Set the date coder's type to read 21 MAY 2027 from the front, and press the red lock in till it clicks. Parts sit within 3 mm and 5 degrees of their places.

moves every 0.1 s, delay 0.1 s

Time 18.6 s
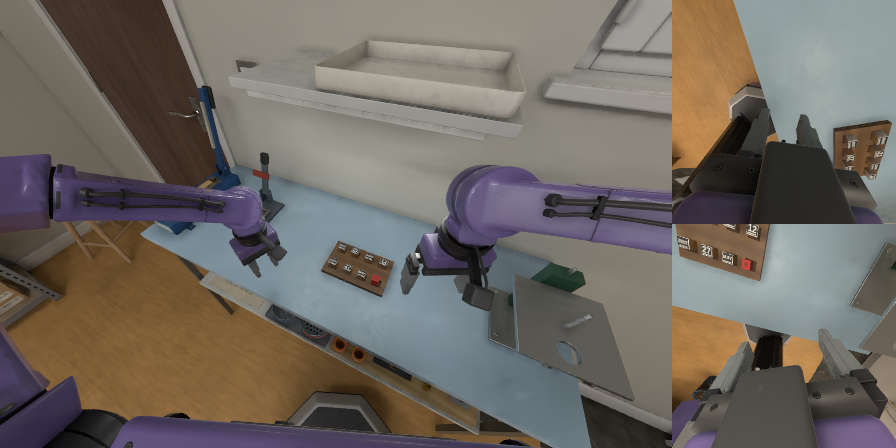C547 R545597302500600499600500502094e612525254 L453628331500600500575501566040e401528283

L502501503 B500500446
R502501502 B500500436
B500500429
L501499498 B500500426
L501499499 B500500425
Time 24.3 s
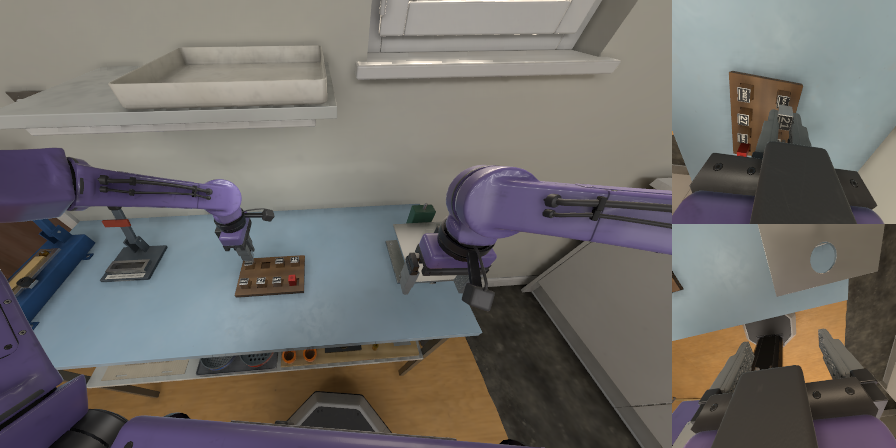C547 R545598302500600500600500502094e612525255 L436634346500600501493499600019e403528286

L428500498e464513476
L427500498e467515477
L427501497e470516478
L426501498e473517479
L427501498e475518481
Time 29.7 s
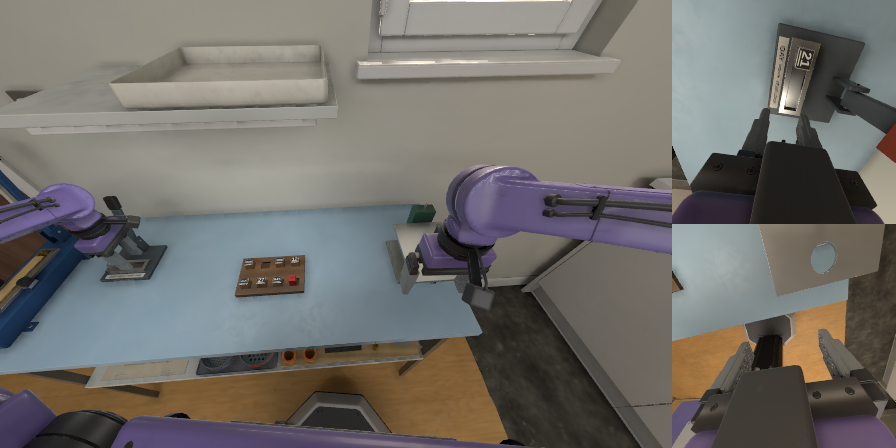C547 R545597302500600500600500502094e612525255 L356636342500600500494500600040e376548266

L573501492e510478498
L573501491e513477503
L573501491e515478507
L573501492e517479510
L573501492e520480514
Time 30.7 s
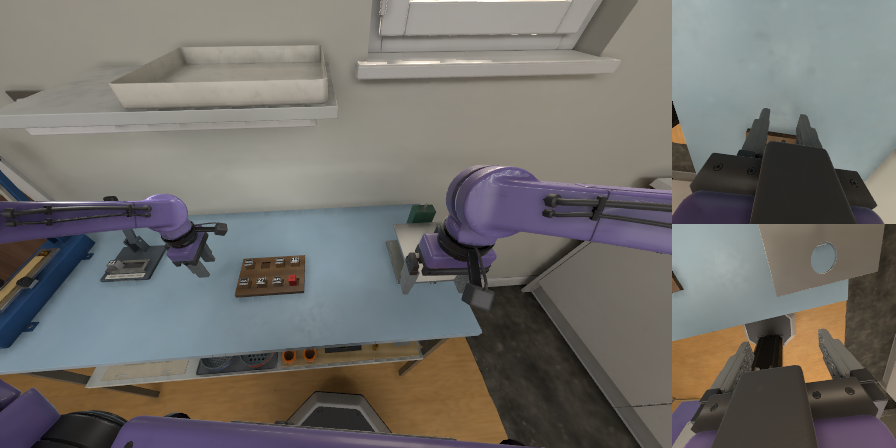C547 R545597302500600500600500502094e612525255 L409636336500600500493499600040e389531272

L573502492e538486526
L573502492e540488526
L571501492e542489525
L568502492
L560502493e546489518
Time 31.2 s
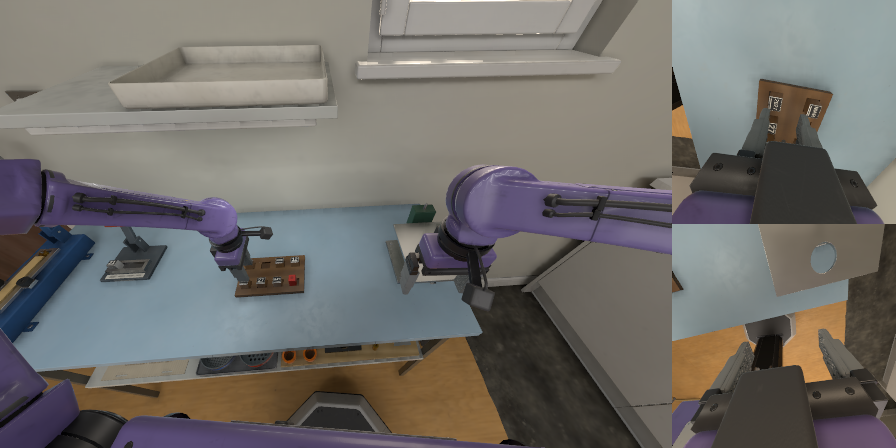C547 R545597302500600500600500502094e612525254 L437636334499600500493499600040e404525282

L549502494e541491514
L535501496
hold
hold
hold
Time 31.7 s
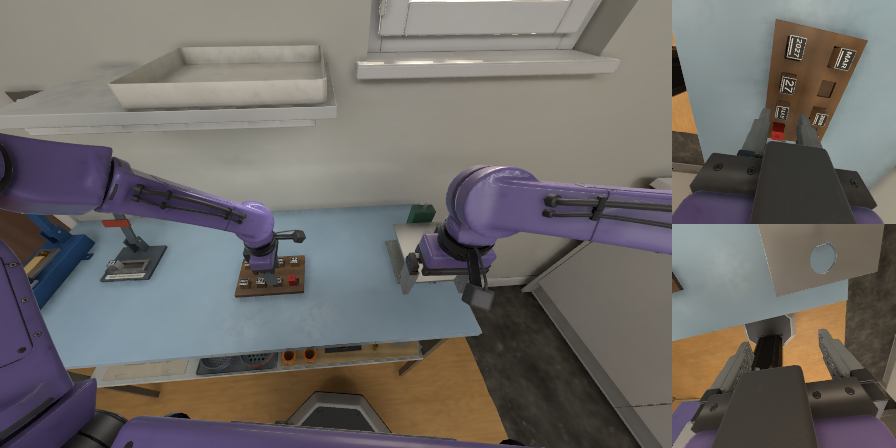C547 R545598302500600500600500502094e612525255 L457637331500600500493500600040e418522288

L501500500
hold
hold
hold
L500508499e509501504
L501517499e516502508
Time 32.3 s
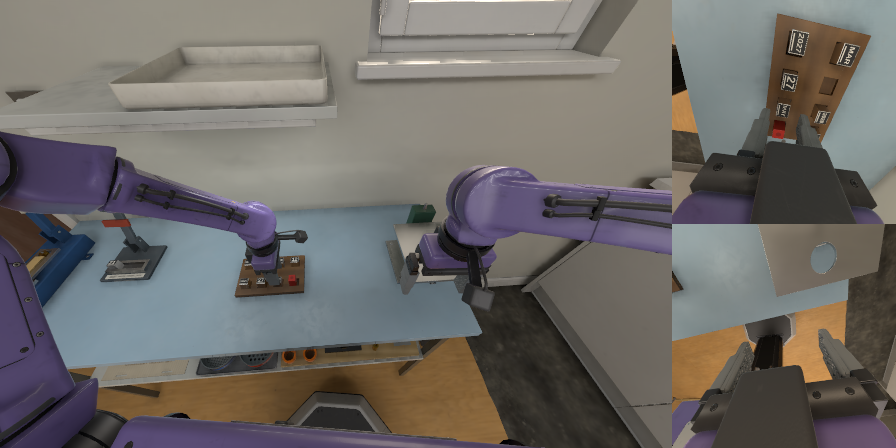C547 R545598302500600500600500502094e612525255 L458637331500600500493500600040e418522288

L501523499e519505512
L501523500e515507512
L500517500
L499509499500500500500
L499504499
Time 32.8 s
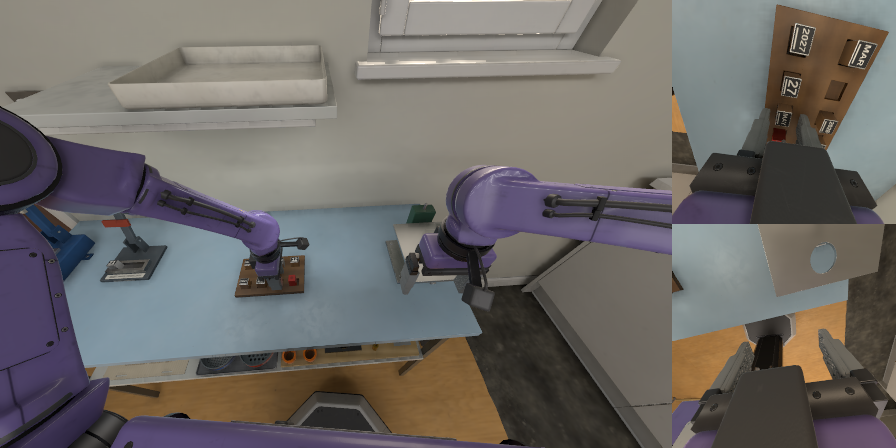C547 R545598302500600500600500502094e612525254 L458644331500600500493500600040e424524291

L500501499500500500460
hold
hold
hold
hold
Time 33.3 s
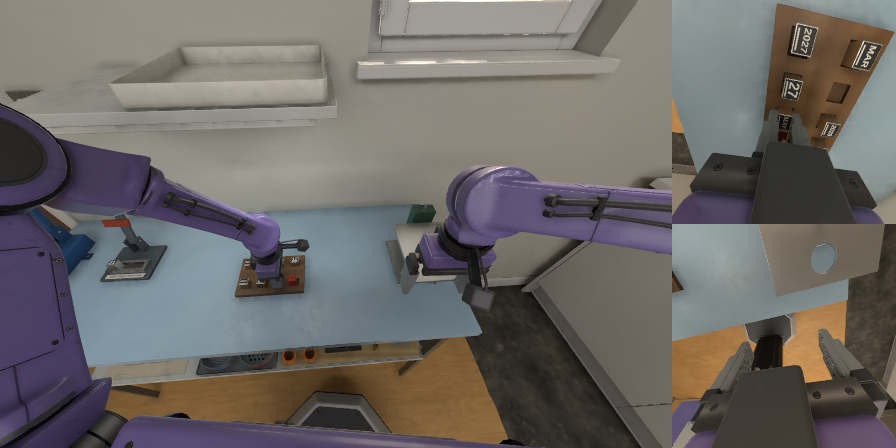C547 R545598302500600500600500502094e612525254 L458645331500600500493500600019e424524292

hold
L499488500
L496476501
L483466502
L467464503e465489472
L448473505e456495472
L435484507e452503475
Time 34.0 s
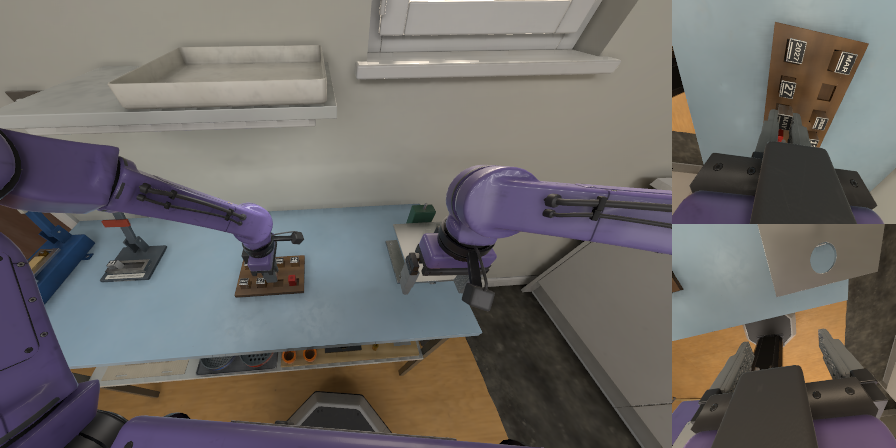C547 R545598302500600500600500502094e612525255 L454637331500600501493499600019e419520286

L427494508e454508477
L425498508e456512478
L424500508e459514478
L423500507e462516479
L422501507e464518480
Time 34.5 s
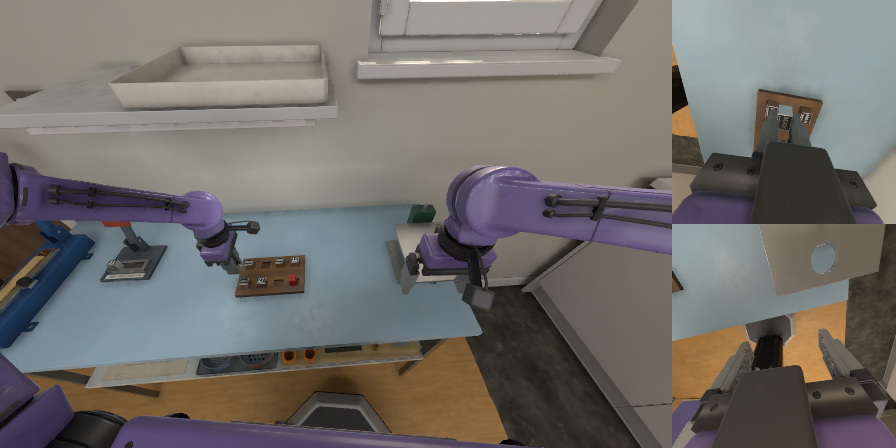C547 R545597302500600500600500502094e612525254 L428632334501600500493500600019e401523276

L422501508e467519481
L422501508e470521484
L422501508e473521486
L422501508e476522488
L422500508e478524491
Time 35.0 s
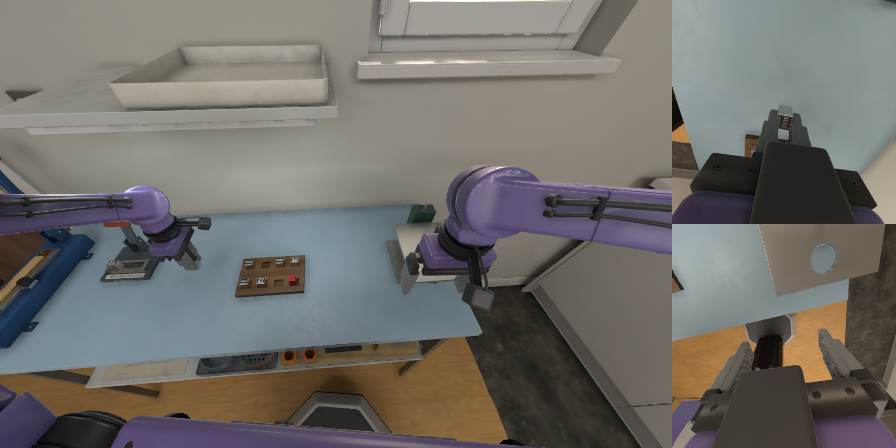C547 R545597302500600500600500502094e612525254 L398633338501600500493500600019e387531269

L421500508500501501500e481525495
L421500508e483527498
L421501508e485528503
L422501508e488529507
L425504507e491530513
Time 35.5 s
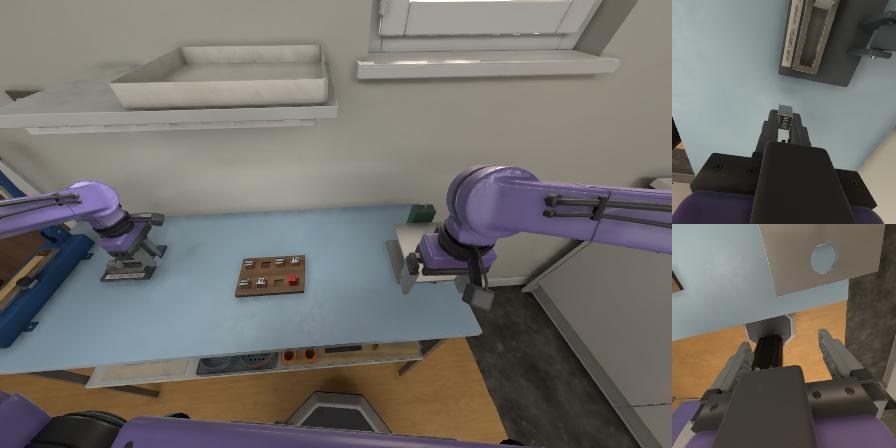C547 R545597302500600500600500502094e612525254 L368633341501600500494500600019e379541266

L431507506e495530517
L445512505e498528518
L460516504
L477513502
hold
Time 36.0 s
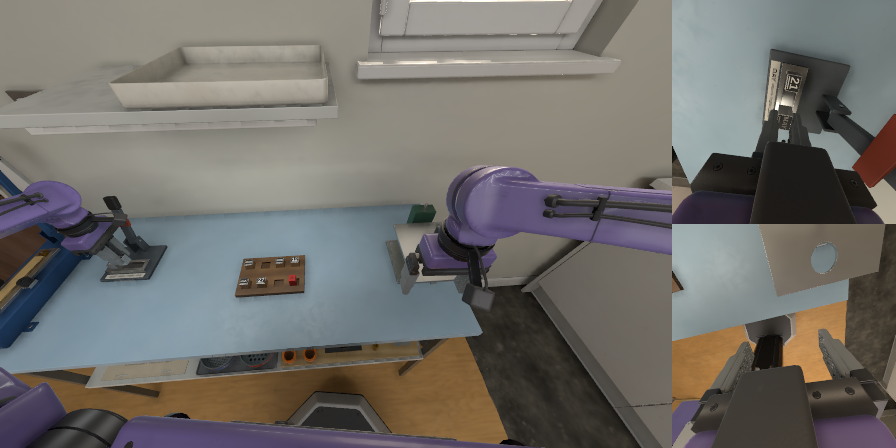C547 R545597302500600500600500502094e612525254 L343636343501600500494501600019e377552272

hold
hold
L499500500
hold
hold
hold
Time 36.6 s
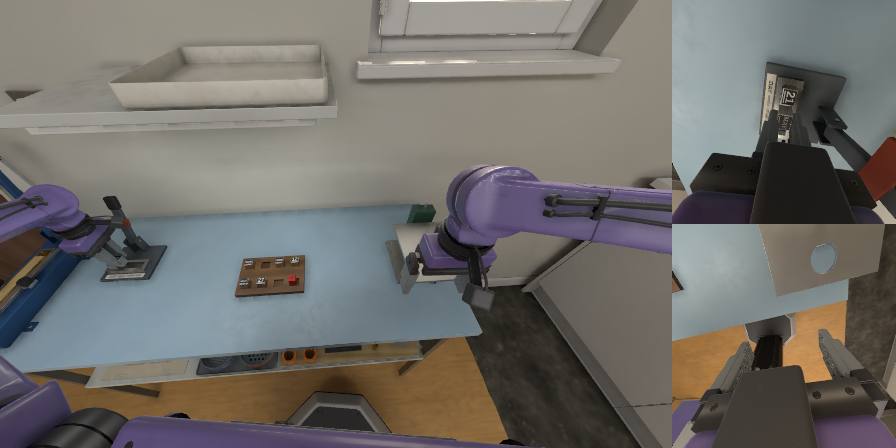C547 R545597302500600500600500502094e612525254 L340638343500600500494500600019e377554274

L500501501
L499504501
L499506501
L498507501
L499507500
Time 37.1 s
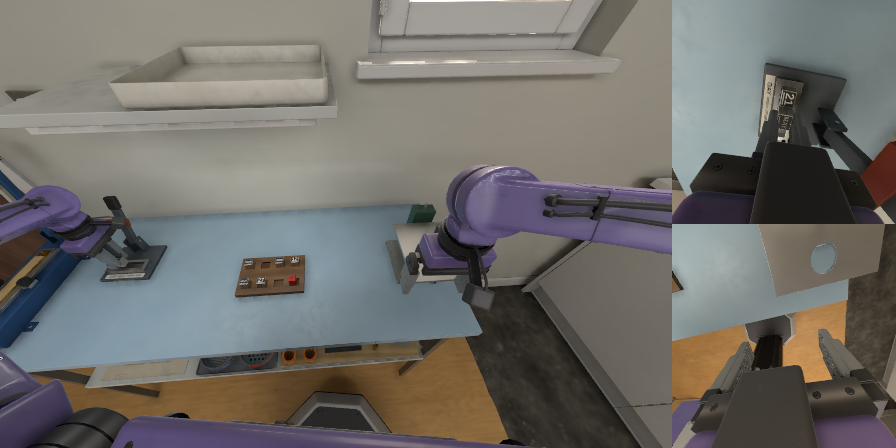C547 R545597302500600500600500502094e612525254 L340639344500600500494500600019e377555275

L499507500
L500507500
L499507500
L499507500
L499506500
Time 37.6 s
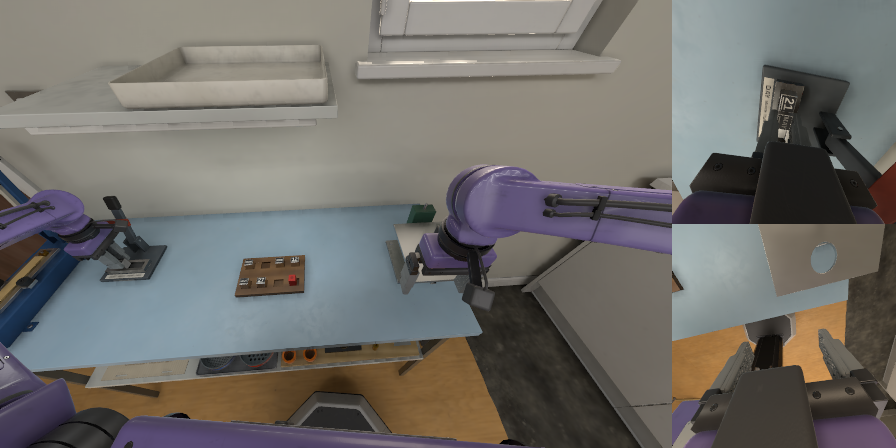C547 R545597302500600500600500502094e612525254 L339642344500600500494500600019e378556276

L499505500
hold
hold
hold
hold
L500500500500500500521
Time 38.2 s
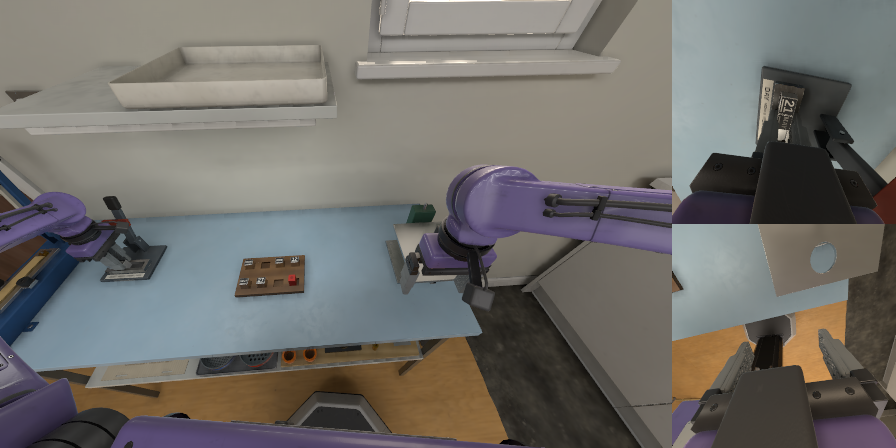C547 R545597302500600500600500502094e612525255 L339643344500600500494500600019e377557276

hold
hold
L500498500
L502488500
L506478499
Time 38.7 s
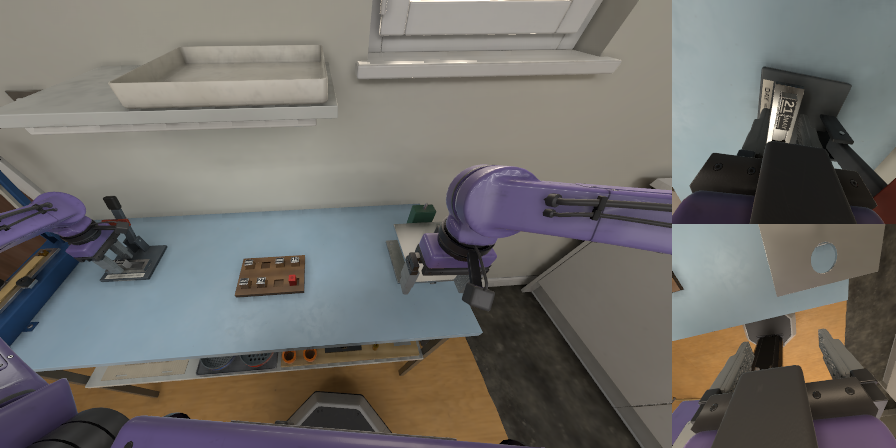C547 R545597302500600500600500502094e612525254 L339643344500600500494500600040e378557276

L522474497e497479482
L541478493e497473476
L558486490e499470475
L568493489e503469479
L573498488e507470485
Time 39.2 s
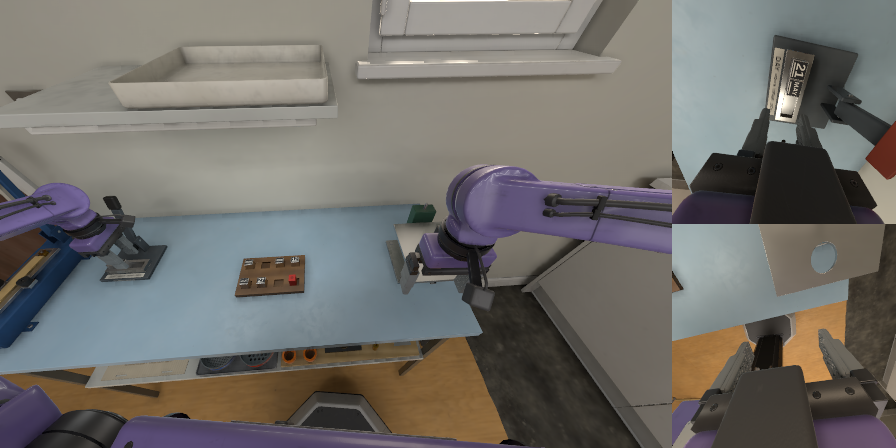C547 R545597302500600500600500502094e612525255 L349636343500600500494500600040e377549270

L575501488e511471491
L575502487e514472496
L575502487e516473501
L576502487e518475505
L576502487e521476509
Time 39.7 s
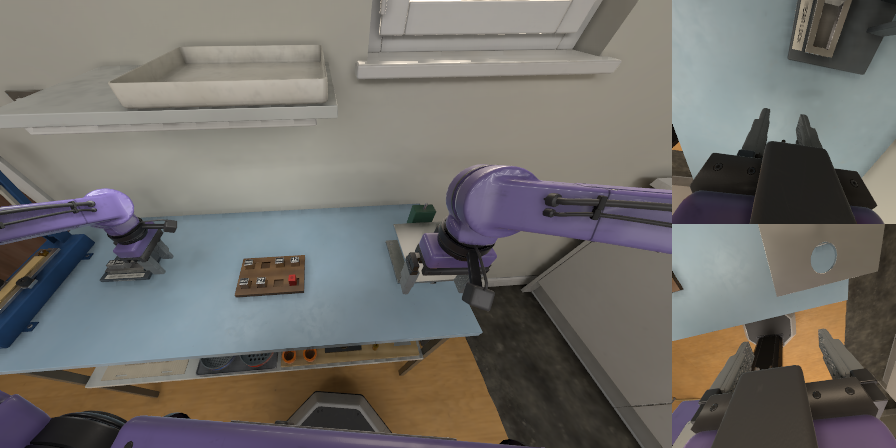C547 R545597302500600500600500502094e612525254 L380636338500600500494500600040e381538266

L576502487e524477512
L576502487500499499500e527478515
L576502487e529480517
L576502488e531482520
L573502488e533484521
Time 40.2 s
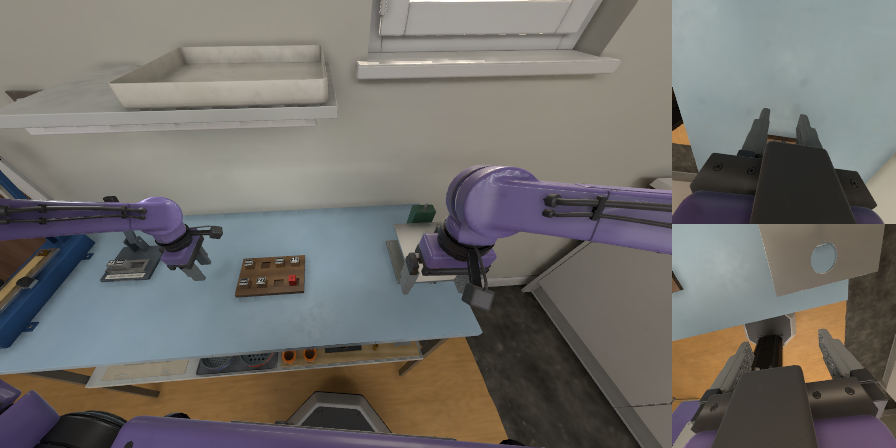C547 R545597302500600500600500502094e612525255 L410636333500600501493499600040e391528271

L568502489e533486521
L557502490e529490518
L545502492e524493514
L528502495e515497509
L515501497e508499505
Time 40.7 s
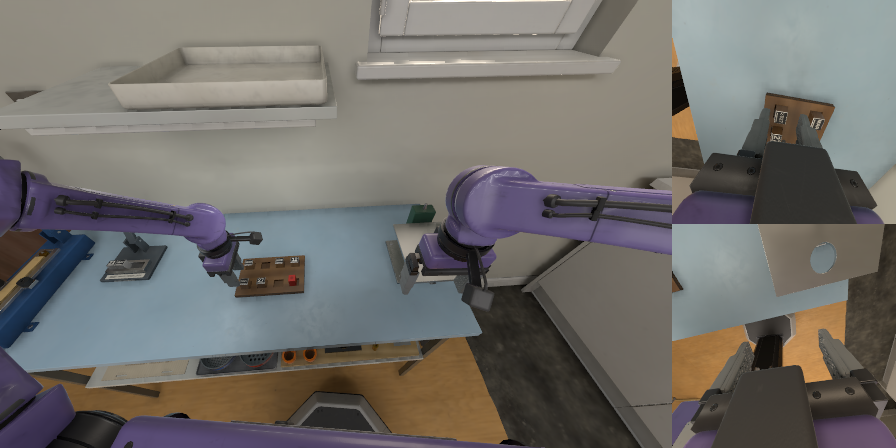C547 R545598302500600500600500502094e612525255 L433637330500600501493499600040e403522278

Le502501502
hold
hold
hold
L500509501
L500517501
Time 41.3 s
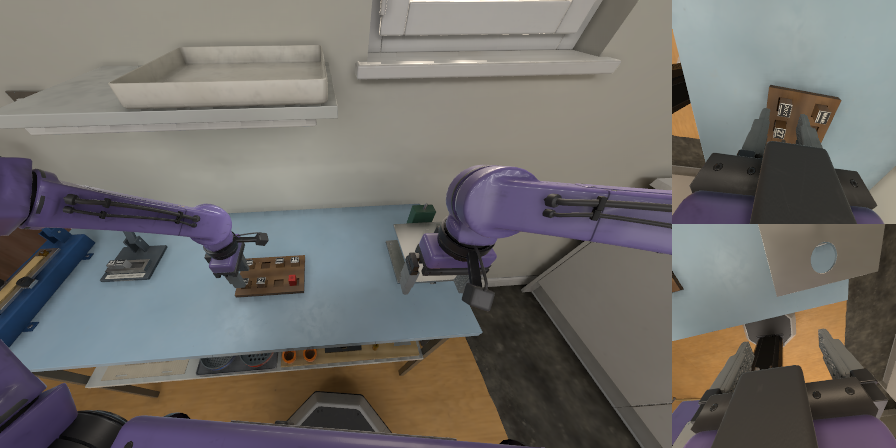C547 R545597302500600500600500502094e612525255 L435637329500600500493500600040e405522279

L499523501499500501500
L499523501e505511516
L500517501
L500510500
hold
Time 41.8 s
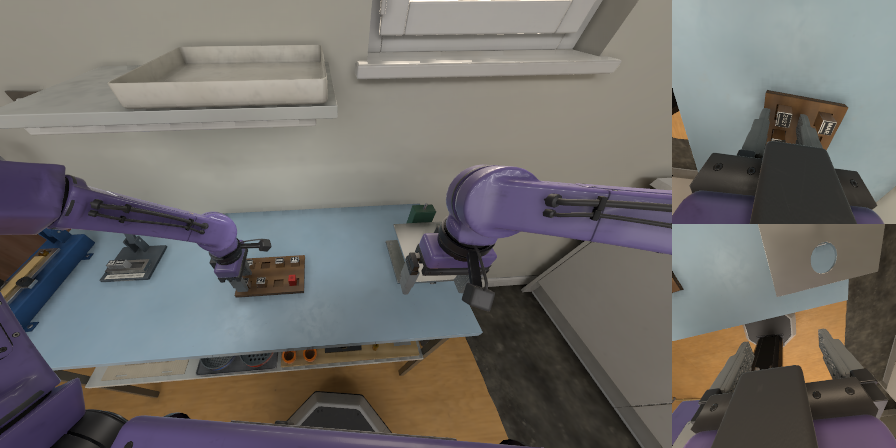C547 R545597302500600500600500502094e612525254 L435644330499600499493501600040e406525284

L500501500501500500460
hold
hold
hold
hold
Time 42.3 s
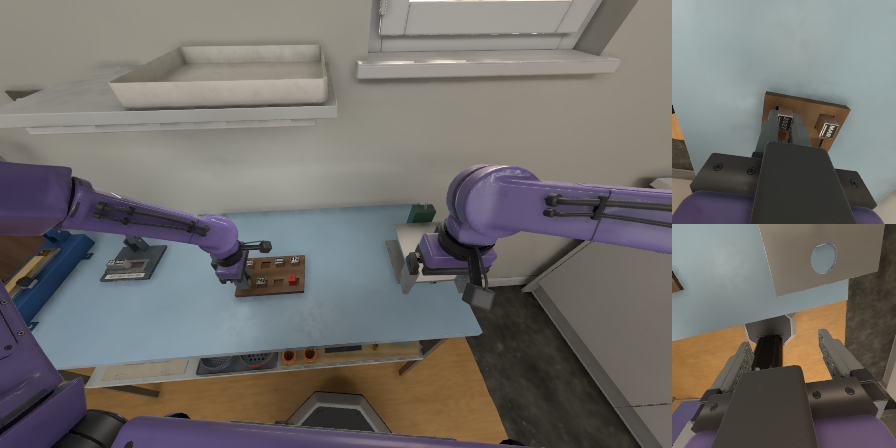C547 R545597302500600500600500502094e612525254 L435645330500600500493500600019e407525285

hold
L500488500
L497477500
L485466502
L470464504e474494469
L453472507e466502469
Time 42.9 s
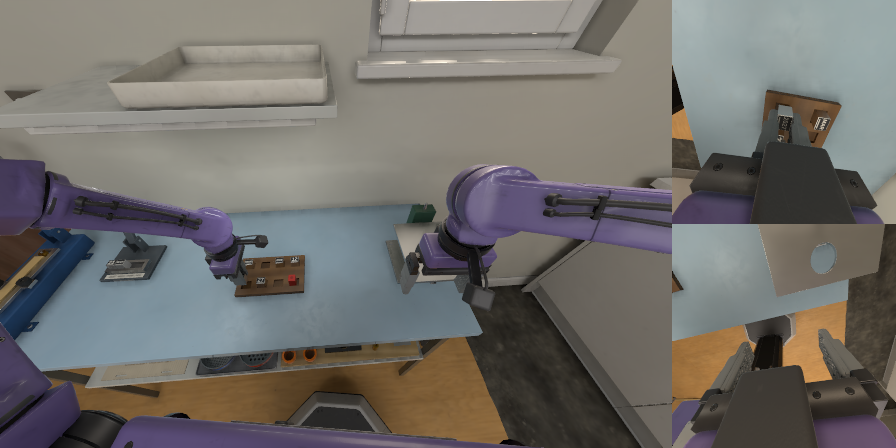C547 R545597302500600500600500502094e612525254 L433638330499600501493499600019e405523281

L439483510e464510474
L431493511e466516478
L427498512499500500500e468519482
L426500511e472520485
L426500511e474521487
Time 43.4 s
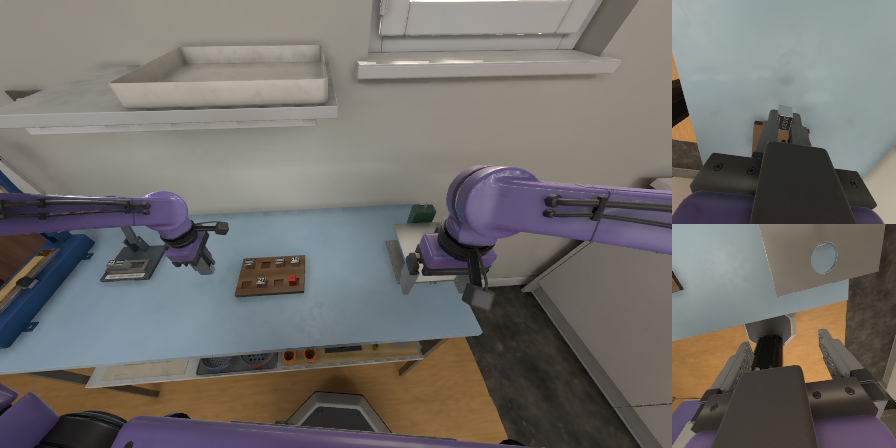C547 R545598302500600500600500502094e612525254 L409633334500600500493500600019e392526270

L426501511e477522490
L425501512e479524493
L425501512e481525496
L425501512500501501500e483526499
L425501511e485527503
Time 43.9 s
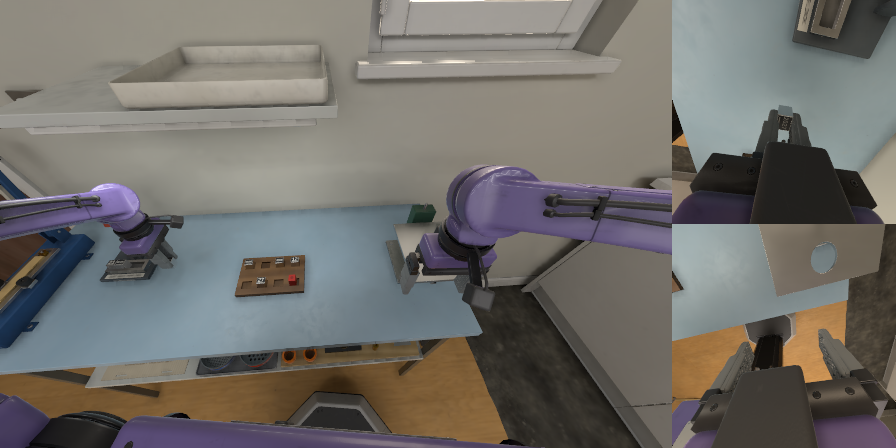C547 R545597302500600500600500502094e612525254 L383632338501600500493500600019e382535266

L426502511e488528507
L429504511e491528511
L435507510e494528515
L448512508
L463516505
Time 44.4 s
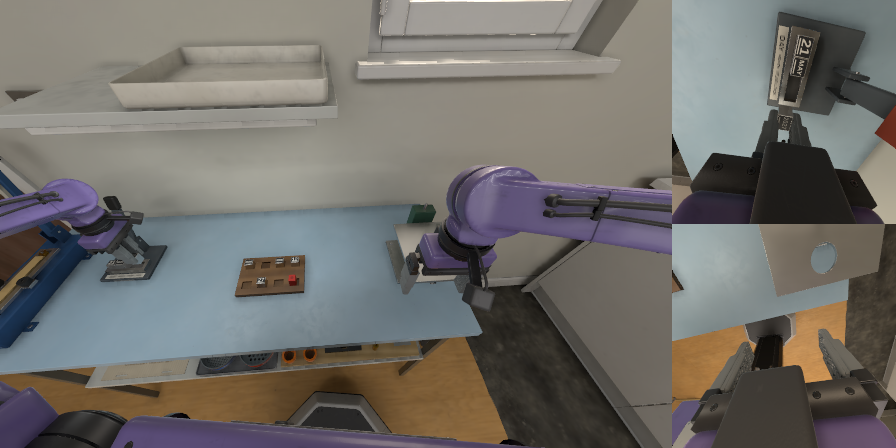C547 R545597302500600500600500502094e612525254 L353634343501600499494501600019e378546269

L479514503
hold
L496503501
hold
hold
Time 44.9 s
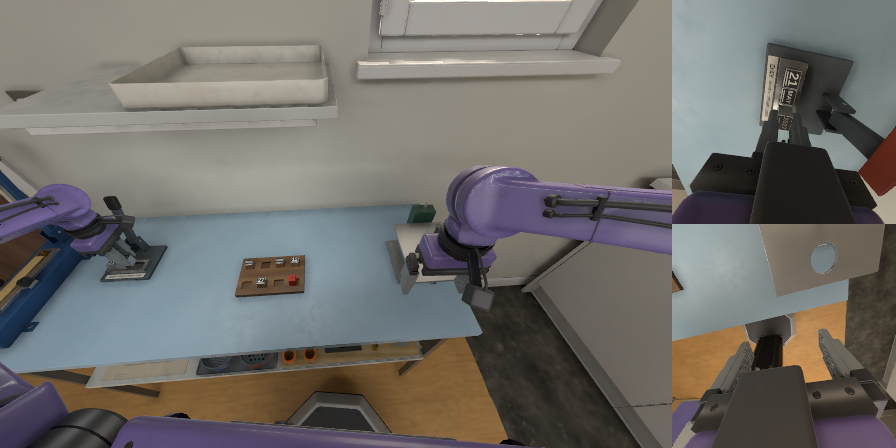C547 R545598302500600500600500502094e612525254 L346638344500600500494500600019e377552273

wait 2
L500502500
L499504500
L499506500
L499507500
L499507500
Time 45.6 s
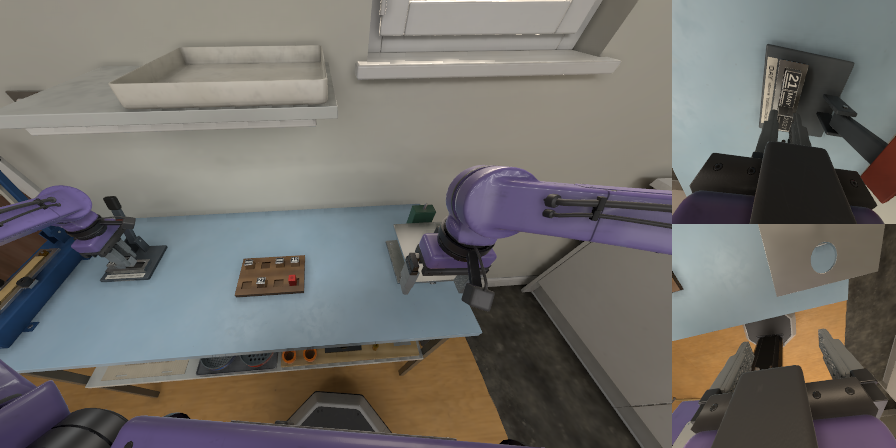C547 R545598302500600500600500502094e612525255 L346639344500600500494500600019e377553273

L499507500
L499507500
L499507500
L499507500
L499507500
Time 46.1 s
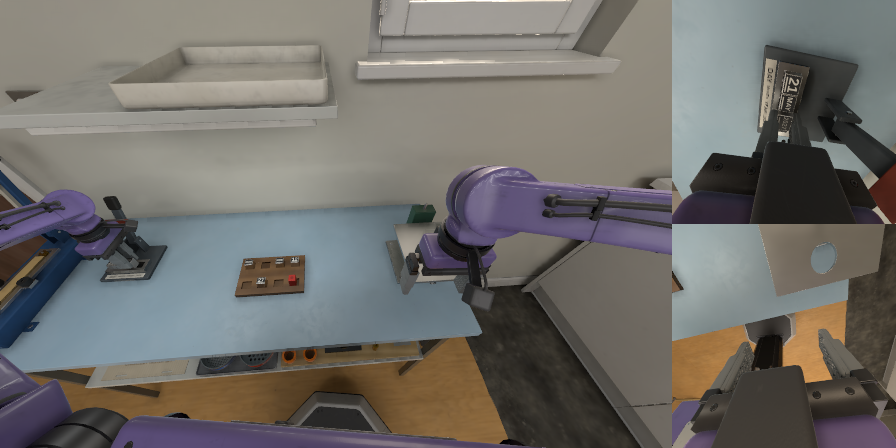C547 R545598302500600500600500502094e612525255 L345642344500600500494500600019e377554274

hold
hold
L500501500
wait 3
L500500500500500500521
hold
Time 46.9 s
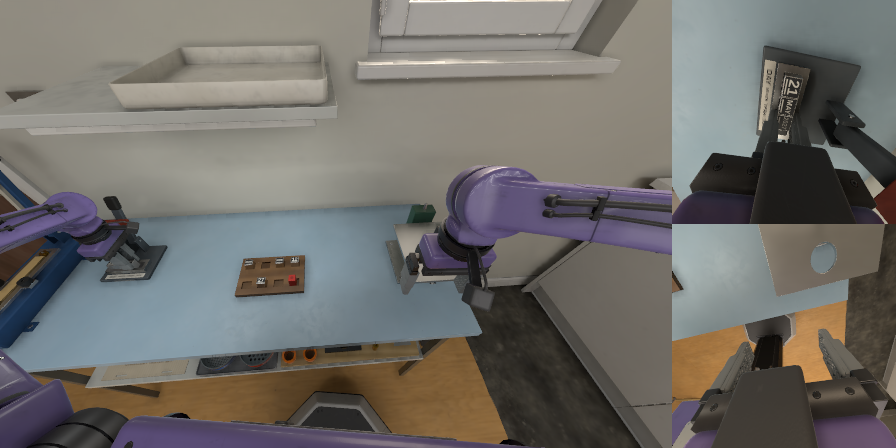C547 R545598302500600500600500502094e612525255 L345644344500600500494500600019e377555275

hold
L500498500
L501489500
L505479499
L520475498e498484486
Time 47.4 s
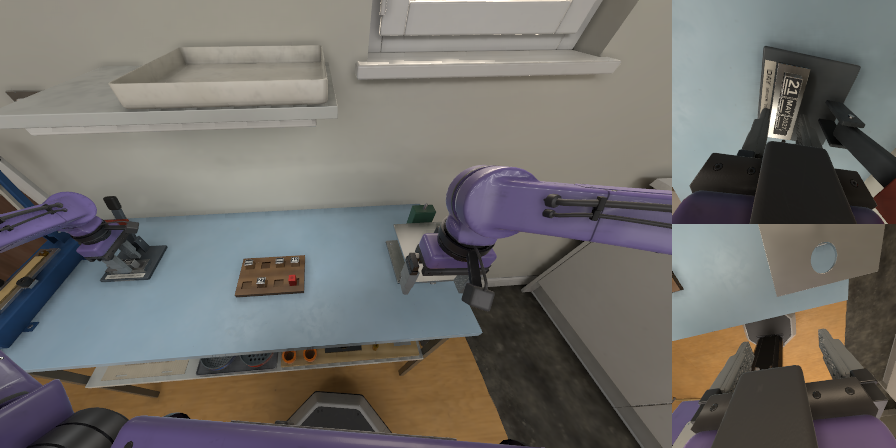C547 R545598302500600500600500502094e612525254 L345643344500600500494500600040e377554274

L537477496
L554485494
L564492494
L569497493e509474493
L571500492e511475497
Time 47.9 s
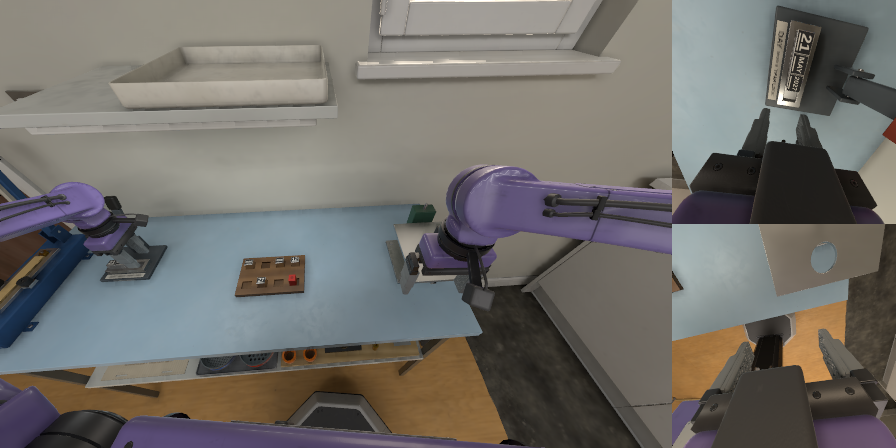C547 R545597302500600500600500502094e612525255 L359636343499600500494500600040e378545269

L572501492e514476501
L572501492e517477505
L573501492e519478508
L573501492e521479511
L572501492e524480514
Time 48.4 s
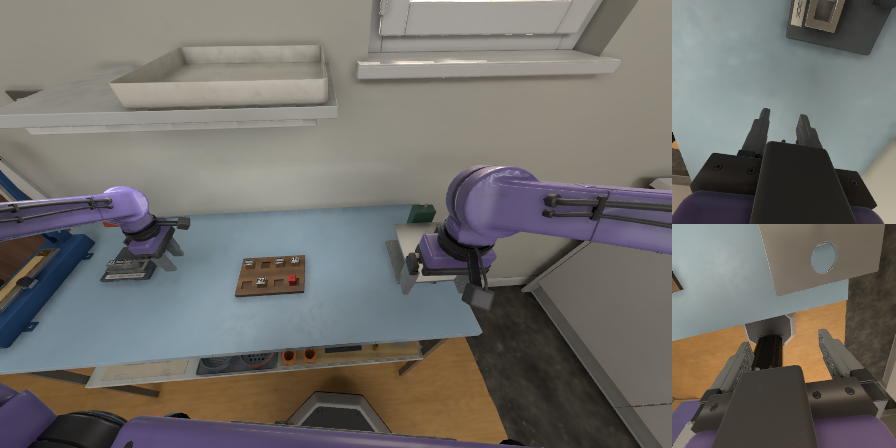C547 R545597302500600500600500502094e612525255 L387636341499600500494500600040e384536270

L572501492500499499500e526481517
L572501492e529482518
L573502492e532484520
L573502492e535485521
L573502492e537487522
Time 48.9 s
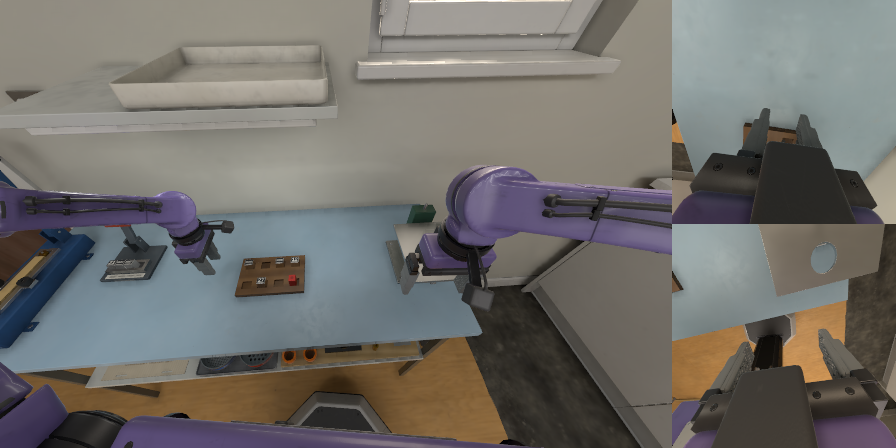C547 R545598302500600500600500502094e612525255 L415636338499600500493500600040e395528276

L572501493e539488522
L572501493e541490522
L573501493e544492521
L573501492e545494520
L569502492e545496517
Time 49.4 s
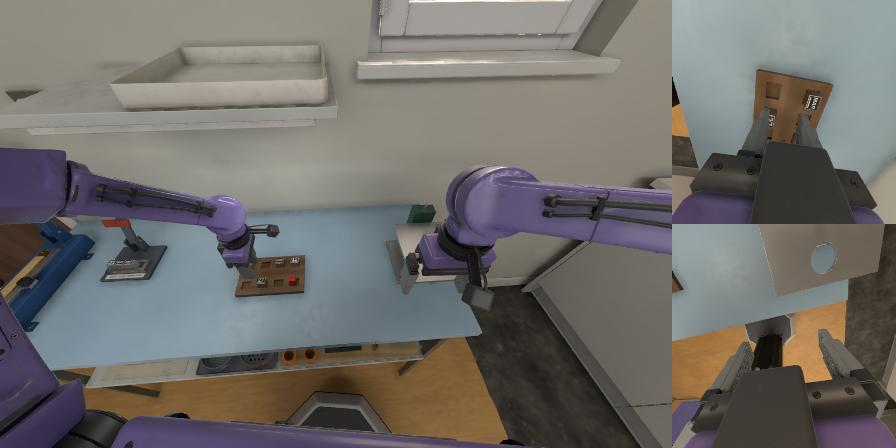C547 R545598302500600500600500502094e612525255 L443637335499600500493500600040e410523285

L564501493e546496513
L553501494e544496509
L541500496e536497506
L526500497
L514500499
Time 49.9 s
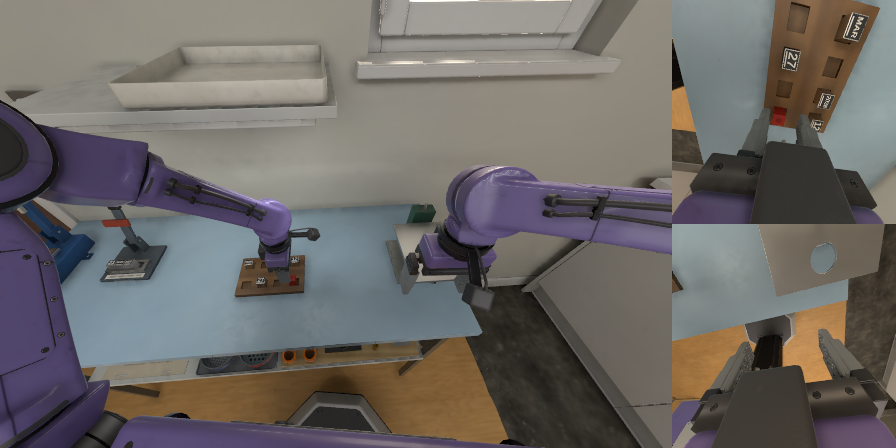C547 R545597302500600500600500502094e612525254 L466637332499600500493500600040e428521290

hold
hold
hold
hold
L499507499e507501502
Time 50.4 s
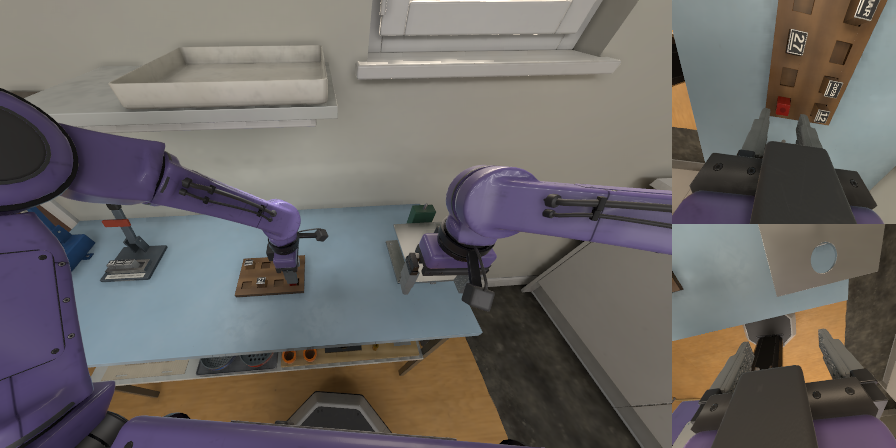C547 R545598302500600500600500502094e612525255 L470637332500600500493500600040e431521290

L498515498e513502504
L498520498e515505506
L499520498
L500514499
hold
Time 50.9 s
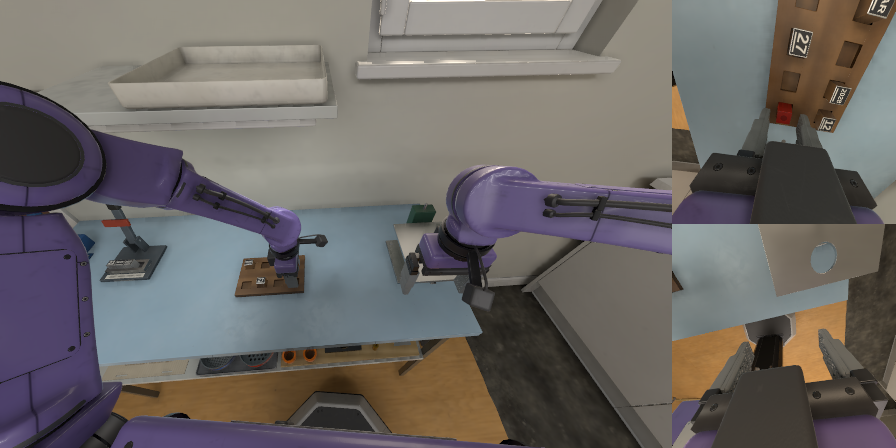C547 R545597302500600500600500502094e612525254 L470642332500600500493500600040e435522292

hold
L499500500500500500460
hold
L500500500
hold
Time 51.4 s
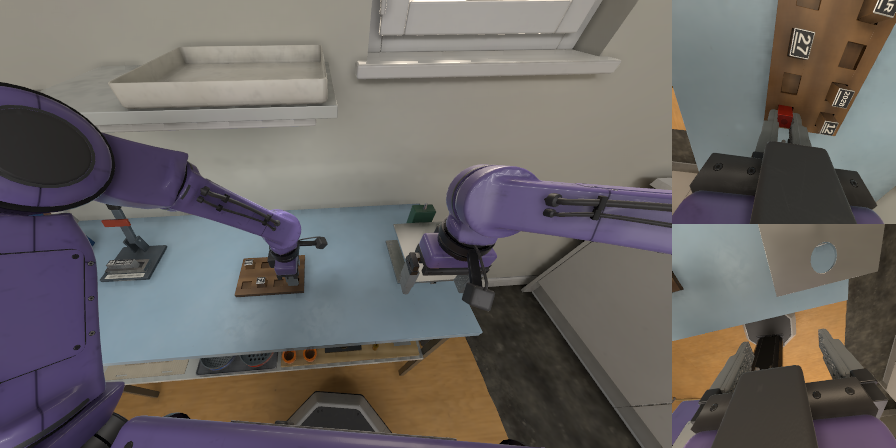C547 R545597302500600500600500502094e612525254 L469644332500600500493500600019e436523292

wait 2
L500488500
L496476500
L483466502
L467464503e465485477
L449473505e456490479
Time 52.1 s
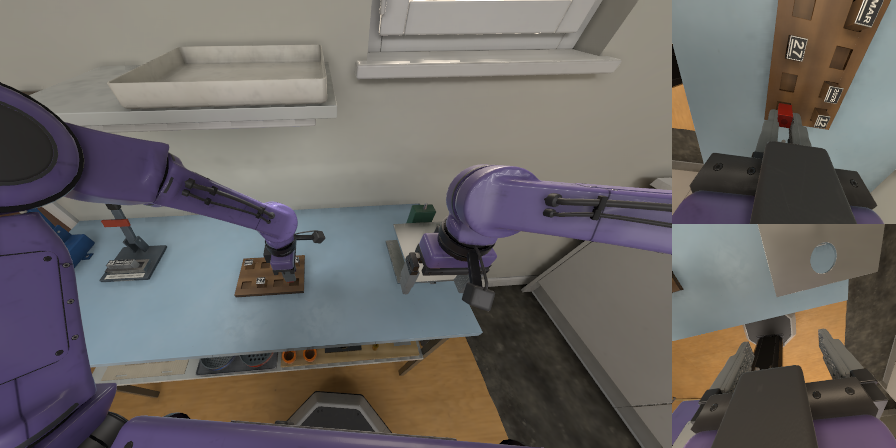C547 R545597302500600500600500502094e612525254 L467637332500600500493500600019e433520289

L436484507e452497481
L427494508e452503483
L425499508e453506484
L424500507e455509483
L423500507e457511483
